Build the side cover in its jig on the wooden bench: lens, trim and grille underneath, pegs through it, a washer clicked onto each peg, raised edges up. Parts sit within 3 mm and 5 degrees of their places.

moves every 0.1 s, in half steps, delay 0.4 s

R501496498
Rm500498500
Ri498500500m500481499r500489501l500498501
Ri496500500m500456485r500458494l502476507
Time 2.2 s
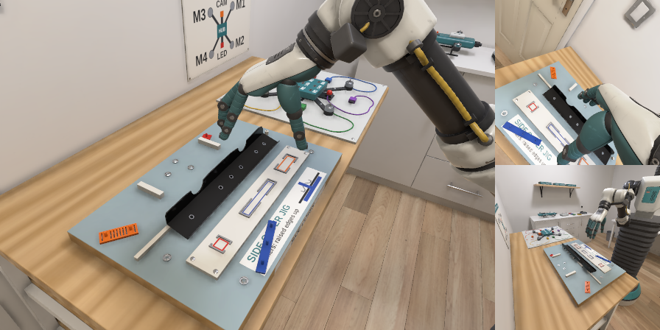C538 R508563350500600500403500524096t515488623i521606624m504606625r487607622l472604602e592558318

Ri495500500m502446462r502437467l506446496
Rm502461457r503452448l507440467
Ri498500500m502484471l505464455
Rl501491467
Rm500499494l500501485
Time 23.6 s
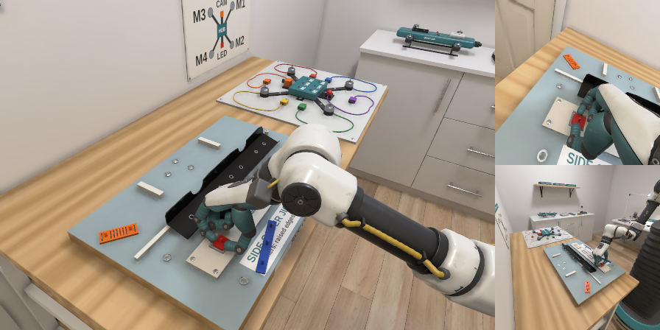C538 R493607333487596476416502554009t518530606i518563608m506545562r490543556l478541551e588580294

Rm500499507r500497503l501497503
R499494498m500500506r500499506l501499505
R499490498m500500506r500500504
R499486498m500500504r500500503l500500502
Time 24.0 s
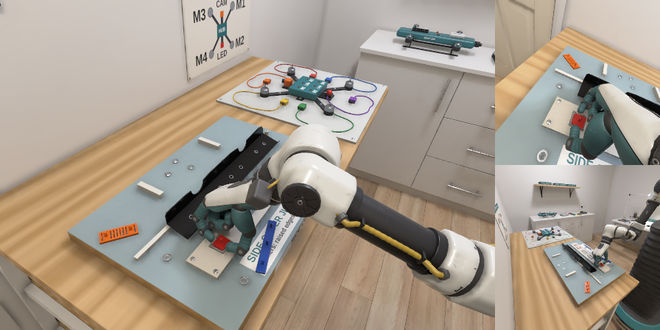C538 R492607333487596476416502554014t518526606i518567608m506544564r490542557l478541552e588580294

R499480498m500500503r500500502l500500502
R501476497r500500502
R501482497r500500502l501500502
Rr500500502
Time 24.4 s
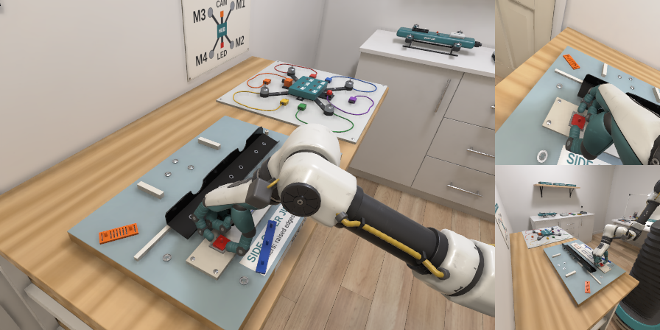C538 R492606333486596476416502554014t518526606i518567608m506544572r490541562l479539557e587579294

R499496498l500500501
hold
hold
R500496500514498492500t499498500i499502500
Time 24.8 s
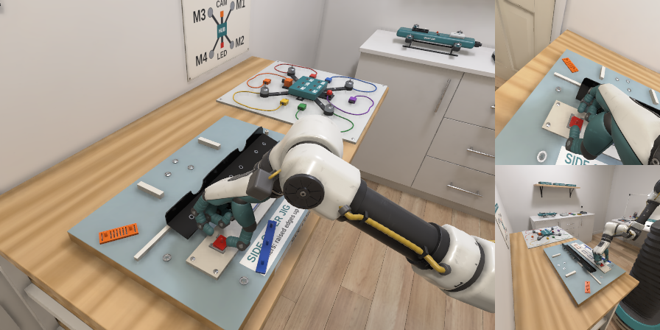C538 R493603333486596476416502554014t518526606i518567608m506544574r490541565l479539559e587579295

R500494500528498484500
R499494498536498481500
R501496497533500480500
R502496499523500486500
hold
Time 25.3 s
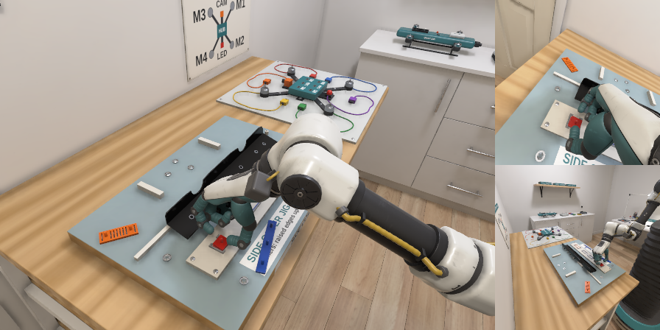C538 R493603334491598484415501553017t517525606i517569608m506544574r490541566l478539560e584580291

hold
hold
hold
R498508496
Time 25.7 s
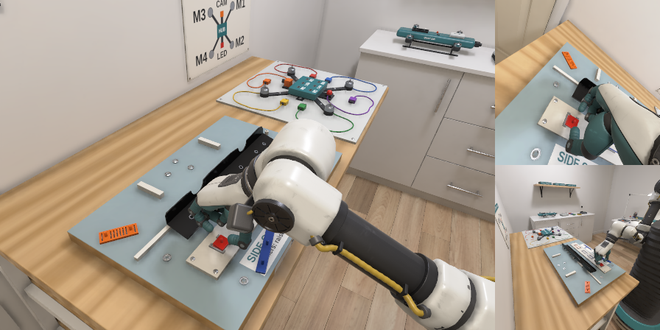C538 R493602335500600500415500553017t517524606i517569608m506544574r490541566l478539560e578580283

R498518496
R501522497
R501518497
hold
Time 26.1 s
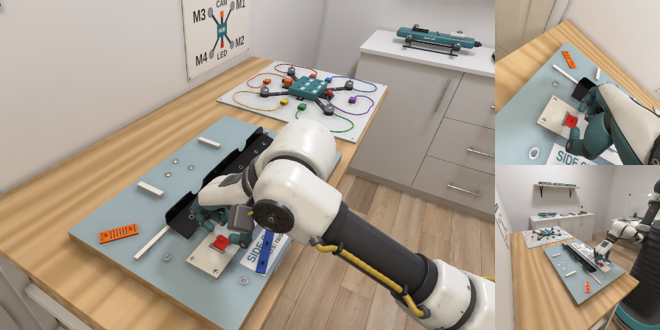C538 R493603335500600500415500553017t517524606i517569608m506544574r490541566l478539560e578580283

hold
hold
Rt501505500i501494500
hold
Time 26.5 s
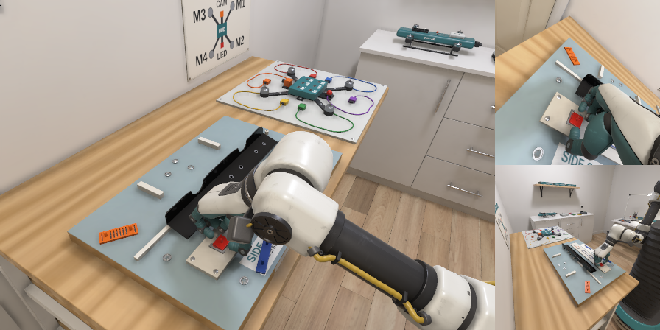C538 R493607335500600500415500553017t517524606i517569608m506544574r490541566l478539560e579580282

Ri501494500
Rt500502500i500494500
Rt499500500i500497500
Rt500499499i501498498m500500499r500500499
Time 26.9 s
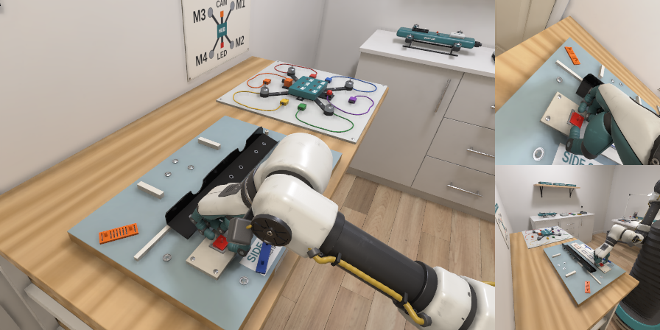C538 R493607335500600500415500553012t517528607i518565608m506544574r490541566l478539560e579580282

Rt500501498i501498497m500500497r500500497l501500498
Rt501503499i501496498
Rm500500497r500500497l501500497
Rt500502499i500495499m500500497r500500497
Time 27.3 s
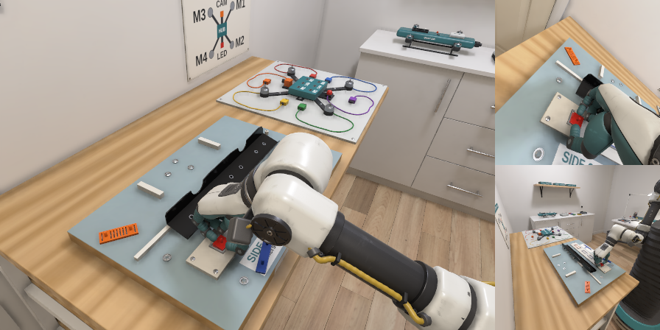C538 R493607335500600500415500553010t517528607i518562608m506544574r490541566l478539560e579580282

Rm500500497l500500498
Rm500500497r500501498l500501498
hold
hold
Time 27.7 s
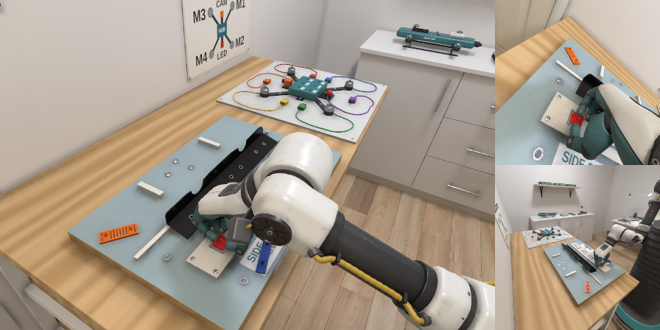C538 R493607335500600500415500553009t518529607i518562608m506544570r490541562l479539556e579580282

Rr499500499l500501499
hold
R498498496
R498498494
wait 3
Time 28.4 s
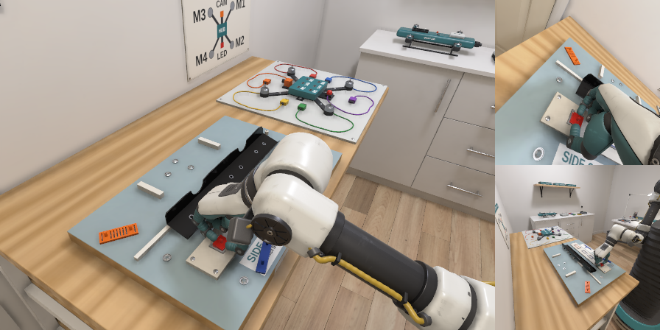C538 R493607334500600500415500553009t518529606i518562608m506544567r490541559l478541554e579580282

hold
Rt500501500i501497499
Rt501500500i500499500
Rt500498500i500502500
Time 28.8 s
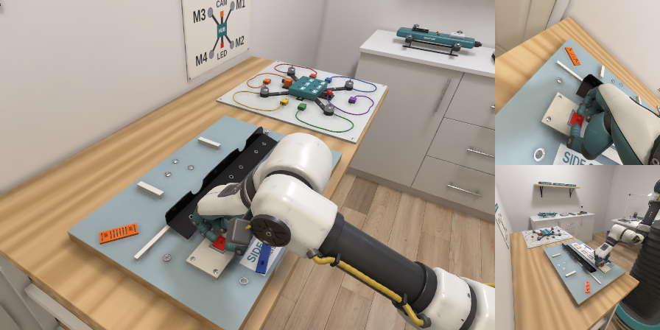C538 R493607334500600500415500553009t517529606i518562608m506544567r490541559l478541554e579580282

Rt499495500i499504500
hold
Rt500498500i500503500
R499496498t501501500i500503500m500500502r500500502l500500501
hold
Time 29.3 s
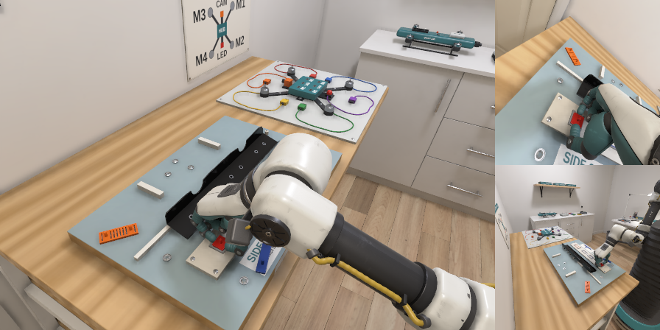C538 R493607334500600500415500553012t517527606i518564609m506544567r490541559l478541554e579580282

Rt500501500
R501496497i500500499m500500503r500500502l501499503
R501492497i500499499m500500504r500499503l501498503
R501488497m500500504r500499503l501499503
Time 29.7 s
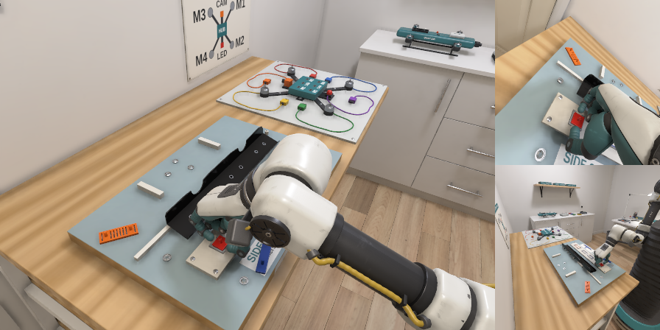C538 R493607334500600500415500553015t517526606i517568609m506544568r490541561l478541555e579580282

R499482498m500500503r500499503
R499478498r500500502l500500502
R499478498
hold
hold
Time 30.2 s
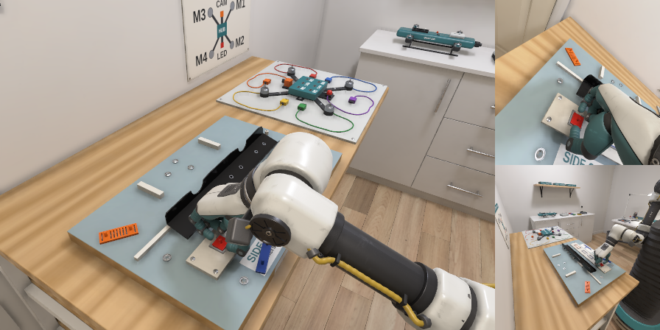C538 R493606334500600500415500553015t517526606i517568608m506544573r490540564l479539558e578580282

hold
R503508501
R503516503
R503520501
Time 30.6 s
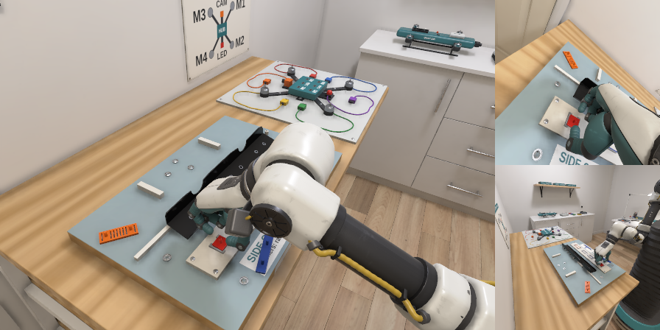C538 R493603334500600500415500553014t517526606i517568608m506544574r490540566l478539560e577580282

R502514499
hold
hold
hold
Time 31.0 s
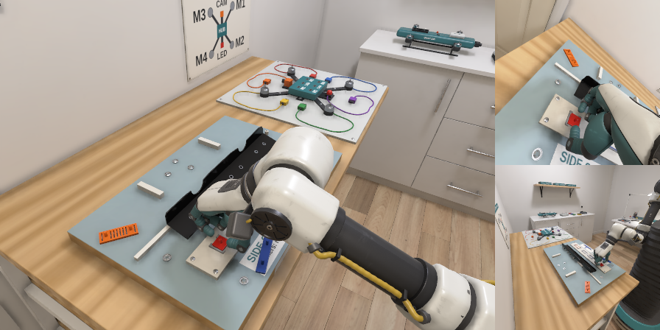C538 R493606335500600500415500553014t517526606i517568608m506544574r490540566l478539560e579580283

Rt500505500i500495500
hold
Ri501495500
Rt500499500
Rt500499499i500498499l501500499
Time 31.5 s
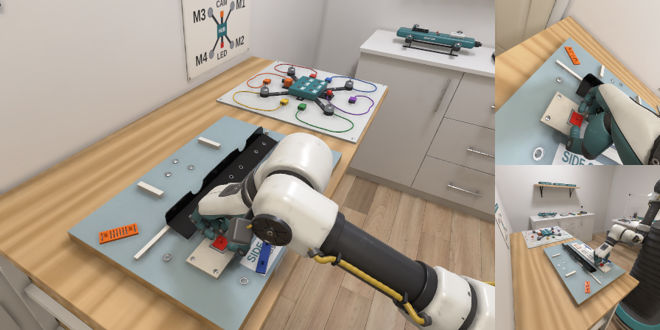C538 R493607335500600500415500553013t517527606i517566608m506544574r490540566l478539560e579580282

Rt500501498i500497498m500500497r500500497l501500497
Rt500502499i500496499
Rm500500497r500500497l501500497
Rm500500497r500500497
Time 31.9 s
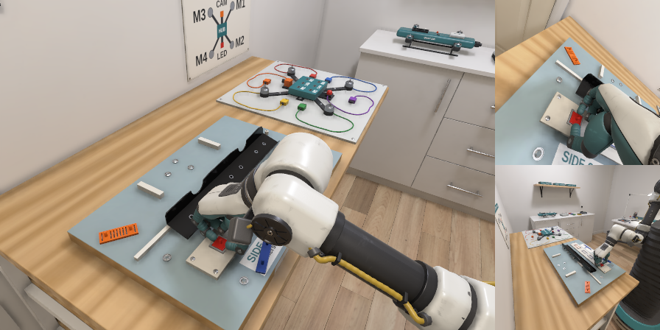C538 R493607335500600500415500553009t517529606i518563608m506544574r490540566l479539560e579580282

Ri501496498m500500497l500501498
Rm500500497r500501498
Rr500501498l500501499
hold
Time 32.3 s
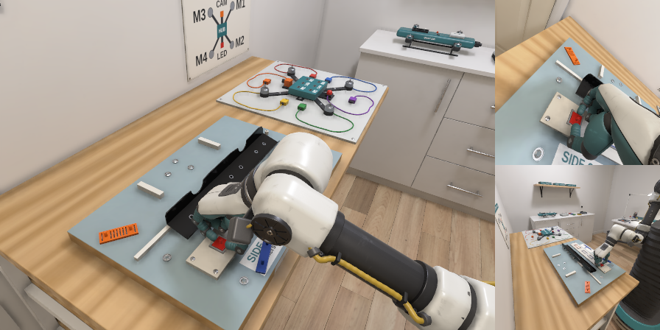C538 R493607335500600500415500553008t517530606i518563608m506544570r490540562l479539556e579580282

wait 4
R498498496
hold
R498498494
R498498494
R498498494
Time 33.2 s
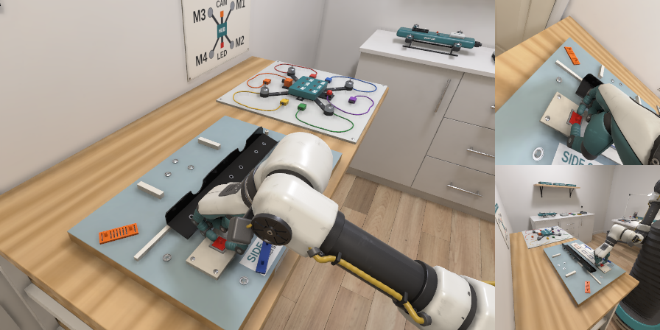C538 R493607335500600500415500553008t517530606i518563608m506544567r490541559l479540554e579580282

R498498494
hold
hold
hold
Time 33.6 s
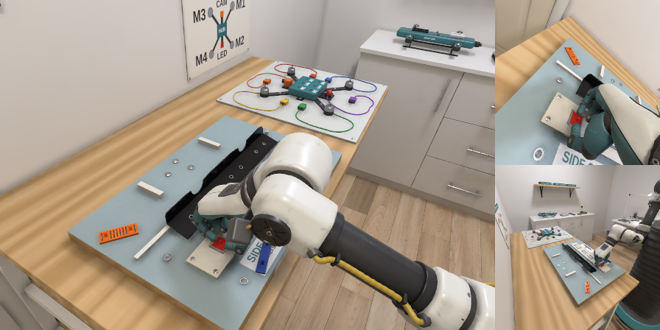C538 R493607334500600500415500553008t517530606i518563608m506544567r490541559l479540554e579580282

hold
Ri500498499
Rt501500500i500499500
Rt500498500i500502500
